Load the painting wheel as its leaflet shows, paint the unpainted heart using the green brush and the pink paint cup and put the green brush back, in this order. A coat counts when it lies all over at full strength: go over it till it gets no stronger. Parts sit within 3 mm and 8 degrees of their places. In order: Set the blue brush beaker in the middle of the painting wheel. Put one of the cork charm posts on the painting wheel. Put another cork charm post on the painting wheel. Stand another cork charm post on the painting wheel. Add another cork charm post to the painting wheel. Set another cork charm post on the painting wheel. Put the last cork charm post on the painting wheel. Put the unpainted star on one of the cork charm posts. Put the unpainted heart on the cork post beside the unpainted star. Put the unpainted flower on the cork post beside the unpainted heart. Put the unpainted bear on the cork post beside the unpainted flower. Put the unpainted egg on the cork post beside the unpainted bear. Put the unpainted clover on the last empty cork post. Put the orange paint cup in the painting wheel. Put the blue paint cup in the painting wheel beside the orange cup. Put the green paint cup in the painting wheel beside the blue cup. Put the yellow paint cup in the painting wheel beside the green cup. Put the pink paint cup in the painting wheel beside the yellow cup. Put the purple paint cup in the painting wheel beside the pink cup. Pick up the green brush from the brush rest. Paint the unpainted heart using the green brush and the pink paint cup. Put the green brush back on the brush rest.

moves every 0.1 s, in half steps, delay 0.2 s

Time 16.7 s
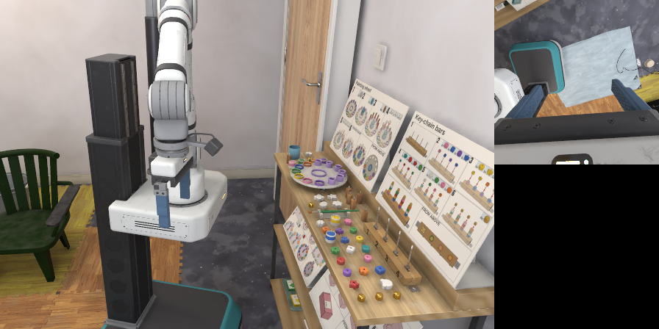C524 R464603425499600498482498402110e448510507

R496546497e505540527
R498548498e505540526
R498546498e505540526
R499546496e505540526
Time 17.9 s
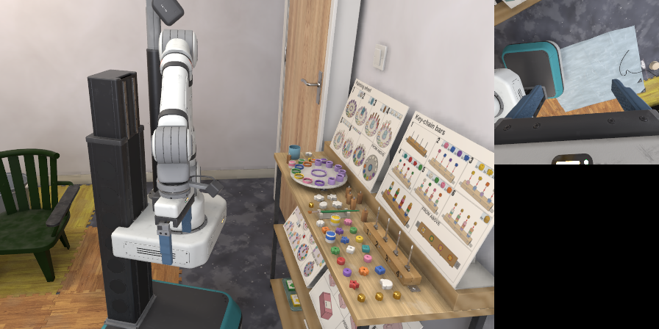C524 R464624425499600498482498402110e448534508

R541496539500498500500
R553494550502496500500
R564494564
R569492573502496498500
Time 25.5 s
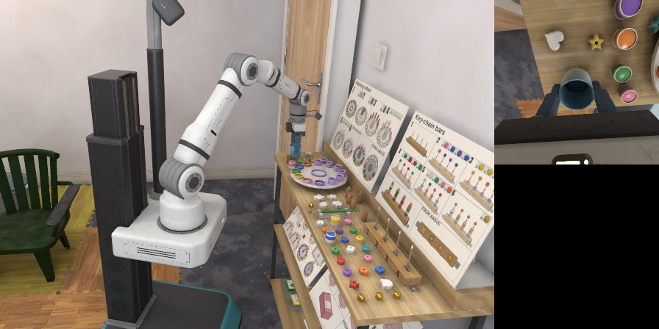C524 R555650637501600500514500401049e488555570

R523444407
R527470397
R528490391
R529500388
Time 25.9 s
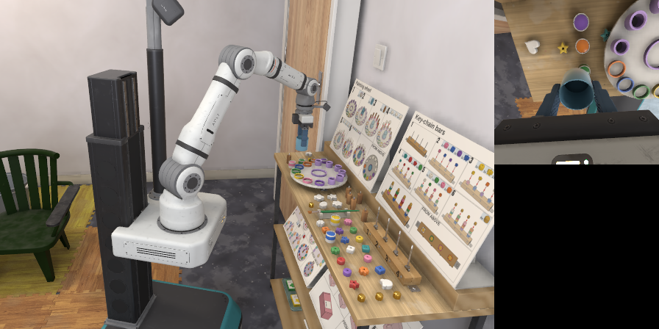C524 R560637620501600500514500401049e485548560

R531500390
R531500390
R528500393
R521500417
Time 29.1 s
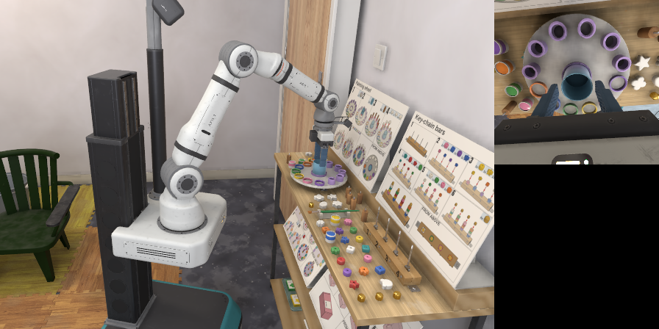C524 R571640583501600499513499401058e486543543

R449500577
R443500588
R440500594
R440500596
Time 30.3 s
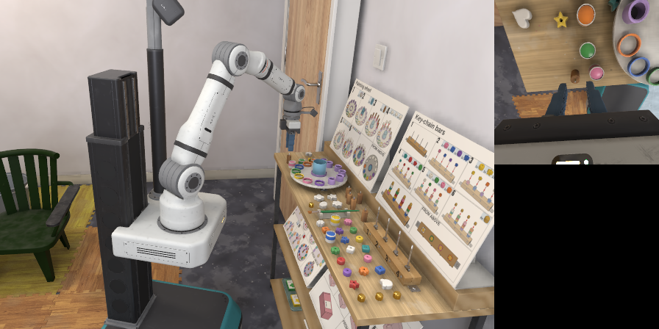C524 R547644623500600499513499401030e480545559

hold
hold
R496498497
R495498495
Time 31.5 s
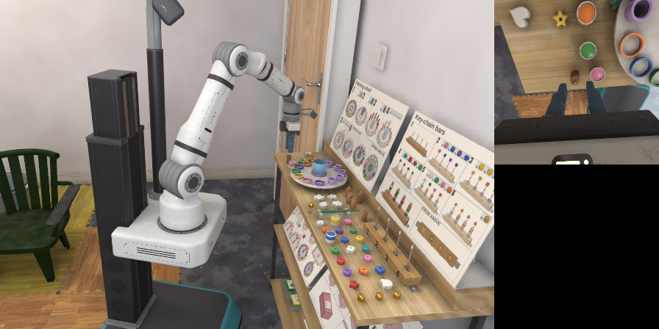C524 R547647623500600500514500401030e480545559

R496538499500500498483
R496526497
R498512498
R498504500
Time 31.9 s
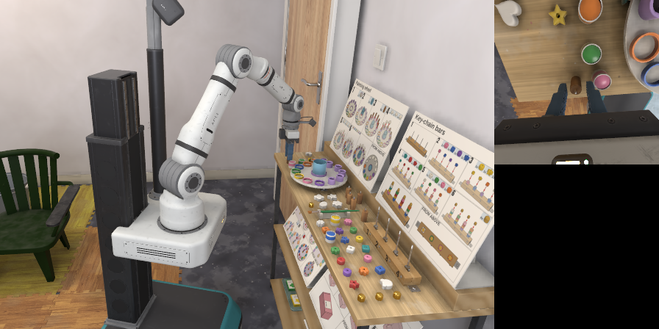C524 R547655623501600500514500401030e483548562

hold
R496500499
hold
hold
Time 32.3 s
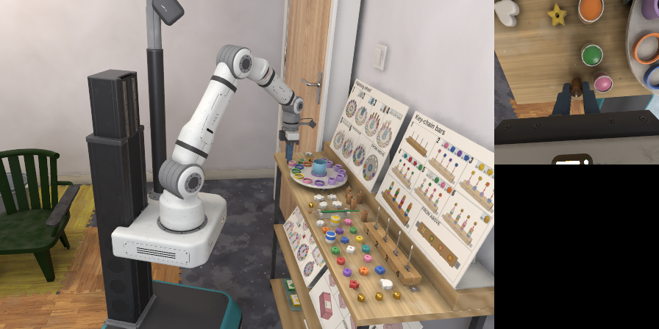C524 R547656623501600500514500401017e483548562

hold
R496488499
R498472498
R506446493
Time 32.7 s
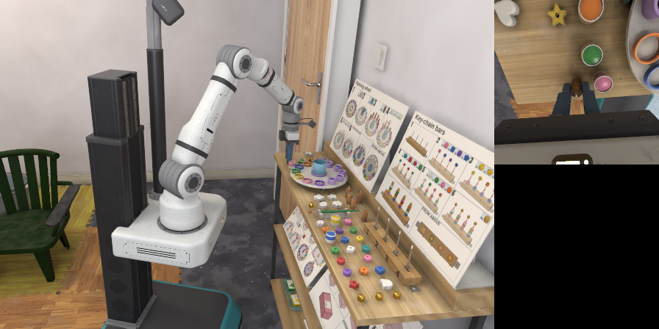C524 R547656623501600500514500401017e483548562

R515426485
R532422472
R547432459
R564458448
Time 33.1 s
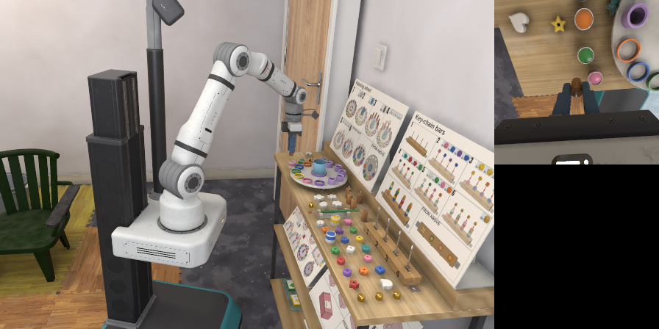C524 R550644622501600500514500401017e481546559

R571478443
R574494440
R571498443
R552500456
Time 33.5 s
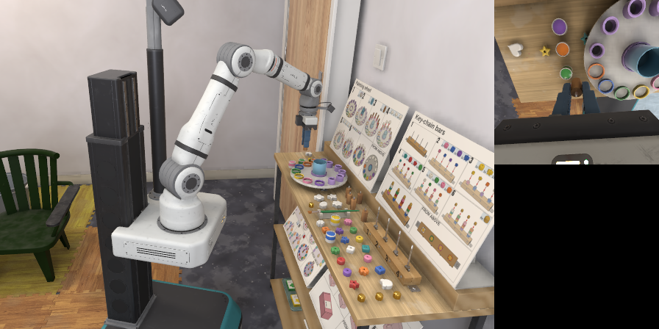C524 R563636611501600500513500401017e484545554

R532500472
hold
R501500496
hold
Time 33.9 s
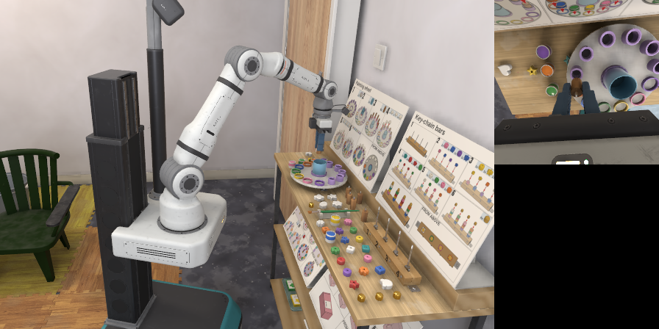C524 R574636603501600500513499401017e490547552

hold
R498510500
R498522502
R498532502
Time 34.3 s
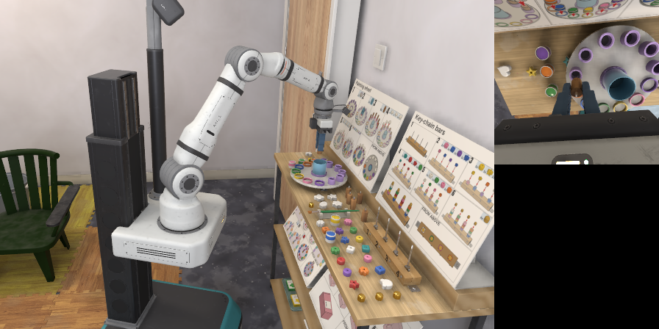C524 R574636603501600499513499401017e490547552

R496534499
R496534499
R496532499
R496528499
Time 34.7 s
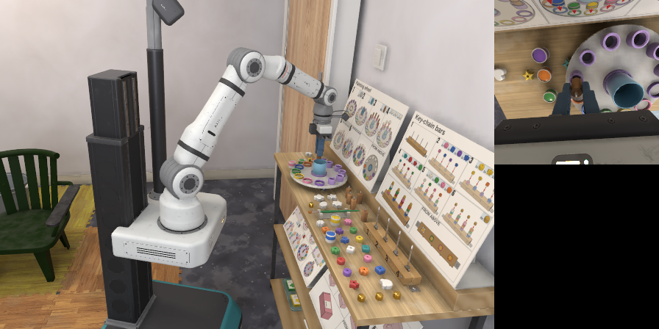C524 R574642604501600499513499401017e492549553

R496522497
hold
R498504498
hold
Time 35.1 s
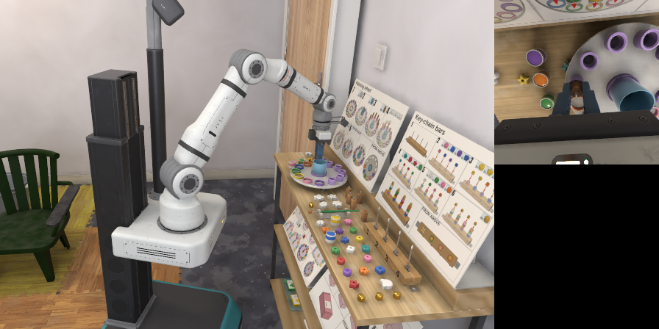C524 R574647604501600500513499401017e493550554

hold
R496502497
hold
hold
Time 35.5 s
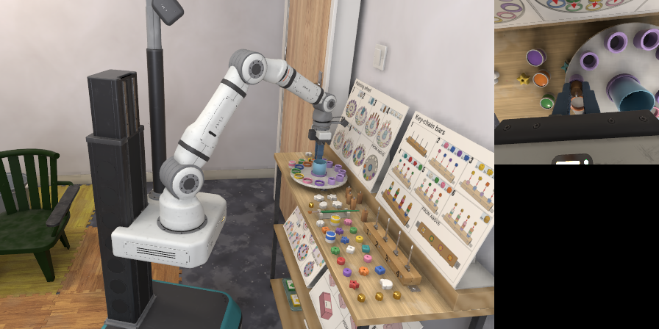C524 R574647604501600500514500401017e494550554

hold
hold
hold
hold
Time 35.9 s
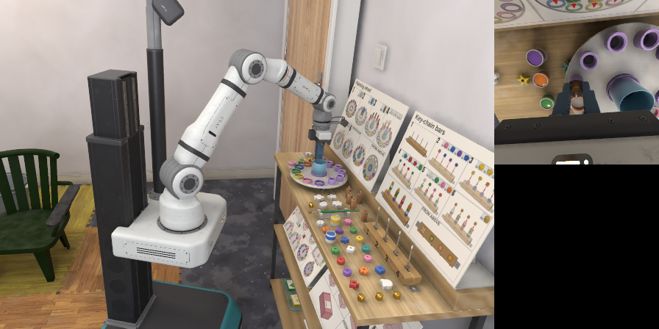C524 R574647604501600500513500401017e493550554

hold
R496502497500500500510
R496502497500500500509
hold
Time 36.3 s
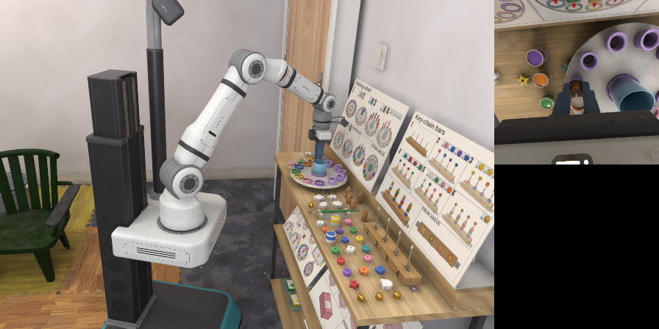C524 R574647604501600500513500401017e493550554

hold
R496498497
R496486497
R498470498
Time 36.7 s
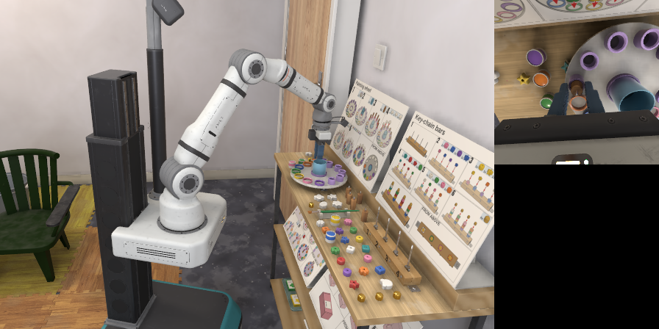C524 R574647604501600500513500401026e493550554

R499452496
R503448484500500500504
R511466457500500498500
R522486431501500496500
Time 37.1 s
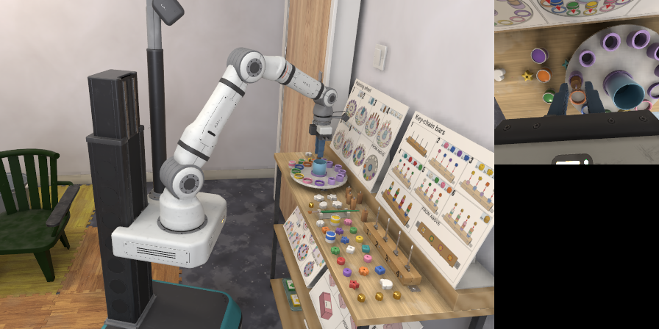C524 R574641603501600500513500401026e492549553

R529498410501500494500
R530500402501500494500
R531500400501500494500
R531500400499500494500
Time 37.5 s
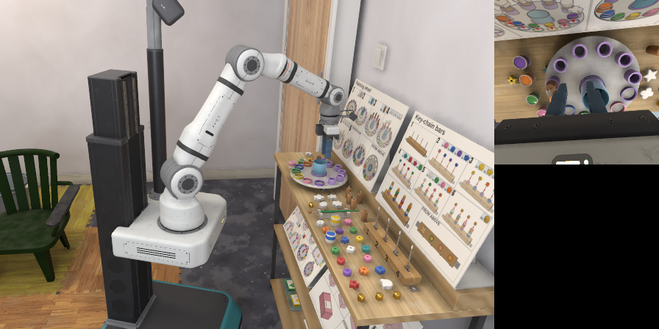C524 R579638589504600500513500401030e491546547

R533500401499500494500
R531502400501500494500
R530510402501500494500
R529520410501500494500
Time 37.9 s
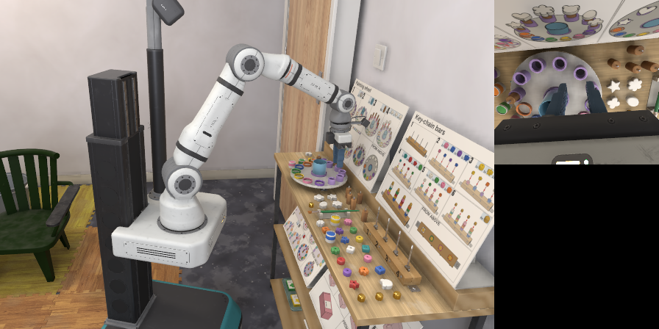C524 R586638569508600501513500401030e491545539

R520530433499500496500
R513532458
R504520482
hold
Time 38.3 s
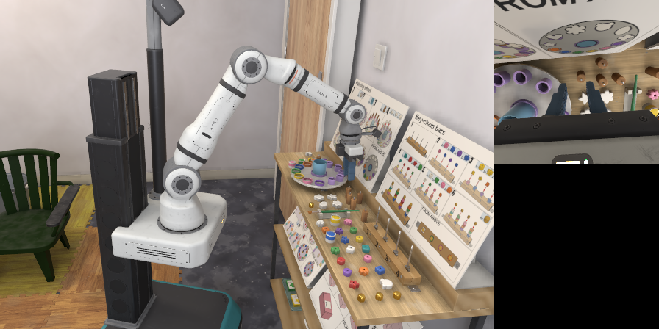C524 R592642553510599501513500401030e493545533

R496500497
hold
R496502497
R496510497
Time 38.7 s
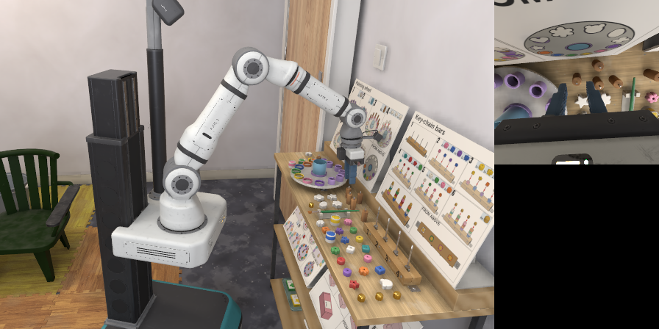C524 R592644551511599501513499401030e495546533

R496520497
R496532497
R496540497
R496542497
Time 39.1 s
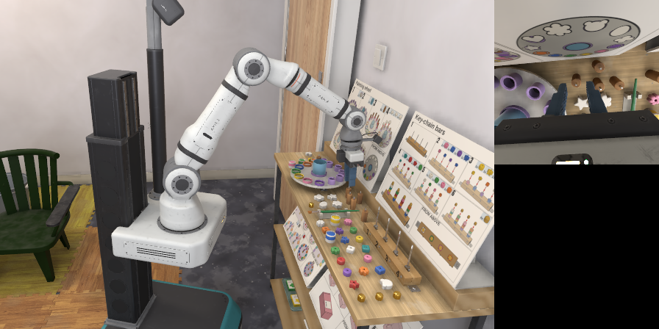C524 R592647551511599501513499401030e496546533

R496536497500500498483
R496522497
R496510497
R498504498502500500500
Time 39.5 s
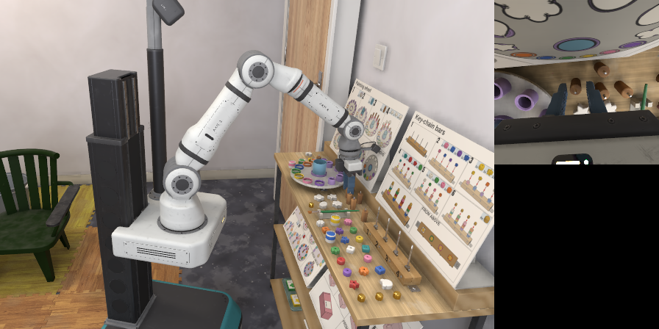C524 R592655551511599501513499401030e498548533

hold
hold
hold
hold
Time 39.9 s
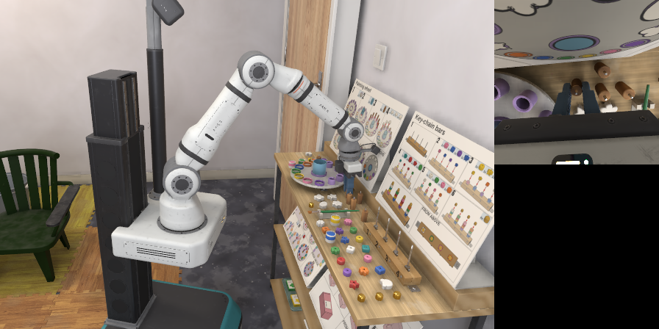C524 R592655551511599501513500401017e499548533

R498488500
R497474505
R493448525
R489430545
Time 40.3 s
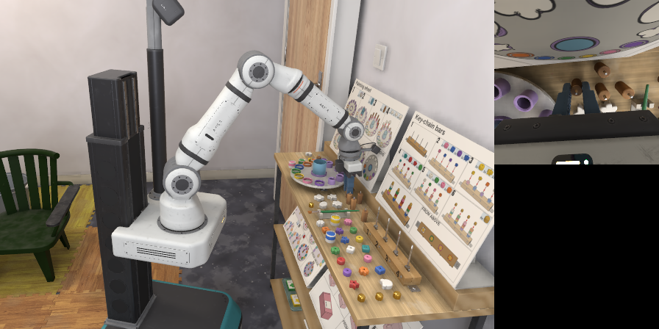C524 R592654551511599501513500401017e499548533

R485424562
R485432572
R483454584
R481474592
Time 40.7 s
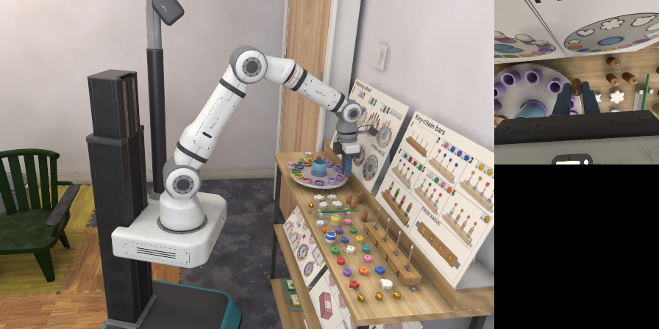C524 R590640561511599501513500401017e493545535

R480490596
R482498598500500500500
R482500598
R481502592
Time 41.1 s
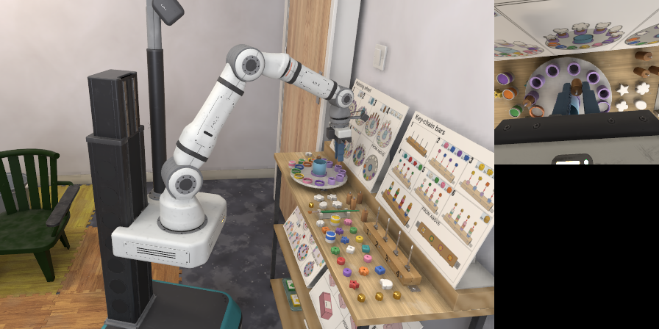C524 R587635580511599501513500401017e491545542

R484500568
R489500543
R494500519
hold
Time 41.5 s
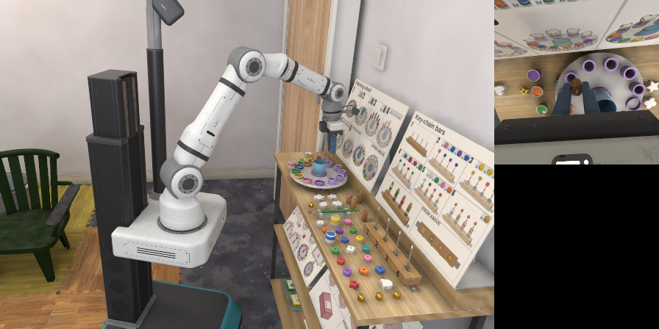C524 R584635597511599501513499401017e492548550

hold
hold
R498510498
R498520498
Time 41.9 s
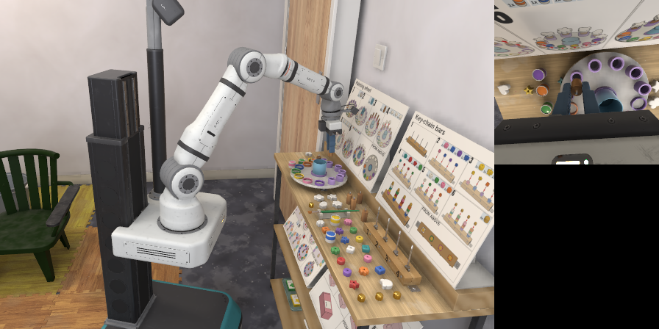C524 R584636599511599501513500401017e492548551

R498530498
R496532499
R496534499
R496532499
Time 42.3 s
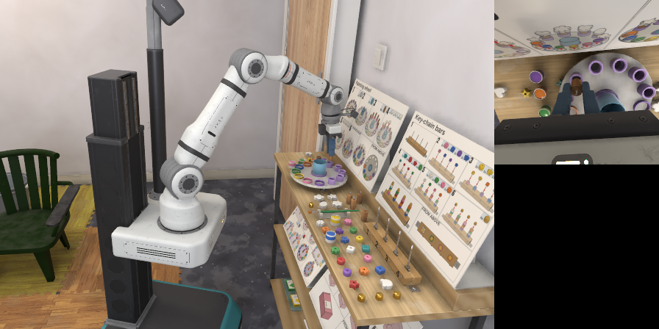C524 R584640599511599501513500401017e493549551

R496528497
R498522498
hold
hold
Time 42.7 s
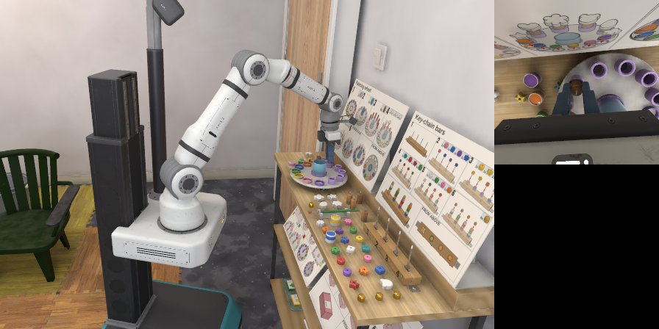C524 R584646599511599501513500401017e495550552

hold
R496502497500500500510
R496502497500500500509
hold
hold
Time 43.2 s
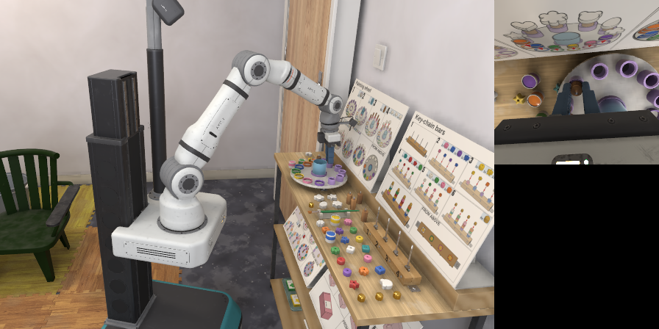C524 R584647599511599501513500401018e496551552

R498492500
R498476500
R497458495
R496450489
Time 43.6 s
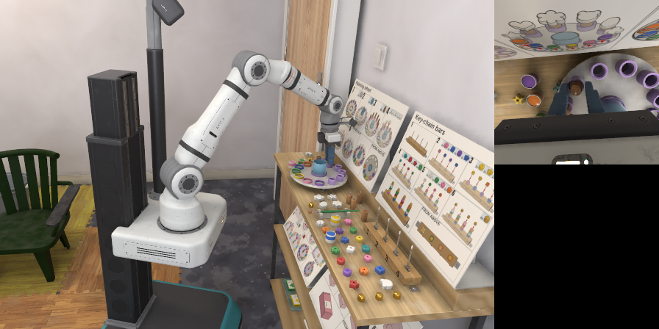C524 R584647599511599501513500401026e496551552

R501458467500500498504
R505478436501500496500
R506494409501500494500
R507498395501500494500
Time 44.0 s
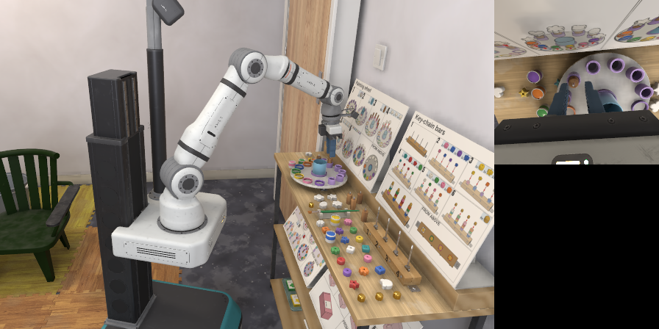C524 R585638597511599501513500401026e493548550

R508500391501500494500
R508500389501500494500
R508500389499500494500
R510500390499500494500
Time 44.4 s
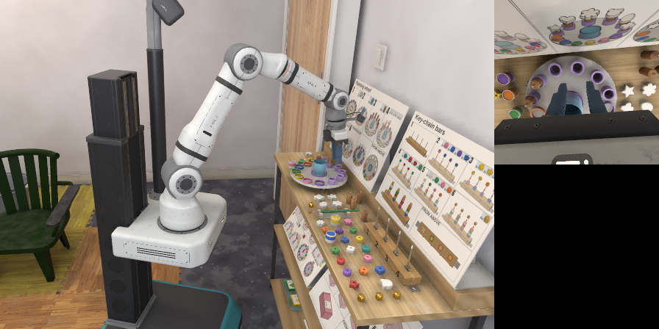C524 R587638577515599502513500401030e489544541

R510504392
R510512394501500496500
R506522409501500494500
R503534433
